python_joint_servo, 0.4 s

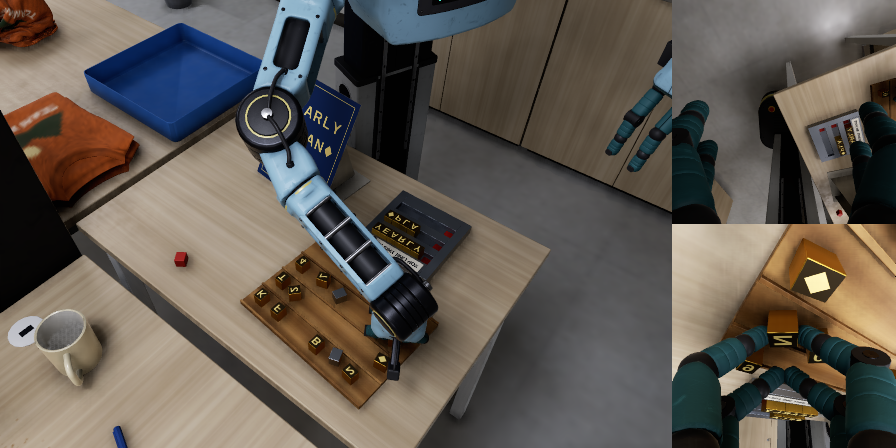R joints 46 46 -66 64 -93 85 -42, 434 -308 38, -34 25 -90, -60 -80 0, 17, tips 19 -17 131, 19 16 131, -19 6 127, -19 -6 128. L joints 93 16 -78 77 -90 103 -29, 511 38 360, 0 0 -100, 0 -100 0, 112, tips 19 66 131, 19 -66 131, -19 -66 131, -19 66 131. Torso joints 746. Base. Camera 811 -626 836, -59 32 -75, 47 88 0
right.servo_j([0.810, 0.799, -1.156, 1.113, -1.623, 1.488, -0.727])
right.gripper.move(0.017)
right.move_thumb(0.019, -0.017, 0.131)
right.move_index(0.019, 0.016, 0.131)
right.move_middle(-0.019, 0.006, 0.127)
right.move_ring(-0.019, -0.006, 0.128)
left.servo_j([1.619, 0.277, -1.357, 1.343, -1.578, 1.803, -0.501])
left.gripper.move(0.112)
left.move_thumb(0.019, 0.066, 0.131)
left.move_index(0.019, -0.066, 0.131)
left.move_middle(-0.019, -0.066, 0.131)
left.move_ring(-0.019, 0.066, 0.131)
torso.move(0.746)
base.move(0.000, 0.000, 0.000)

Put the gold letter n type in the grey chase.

right.servo_j([0.823, 0.848, -1.151, 1.221, -1.615, 1.527, -0.692])
right.gripper.move(0.002)
right.move_thumb(0.019, -0.002, 0.125)
right.move_index(0.019, -0.007, 0.121)
right.move_middle(-0.019, -0.006, 0.121)
right.move_ring(-0.019, 0.007, 0.122)
left.servo_j([1.619, 0.278, -1.357, 1.345, -1.578, 1.803, -0.500])
